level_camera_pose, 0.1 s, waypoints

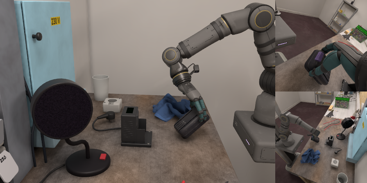R 210 358 847, 27 96 4, 22 -2 -97, 67, tips 13 -4 104, 18 75 106, 4 76 105. Camera 447, 0 31 95, 100 -1 0
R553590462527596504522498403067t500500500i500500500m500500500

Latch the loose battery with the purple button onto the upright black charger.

R553587459542591502508499400052t501533500i499474497m500489499
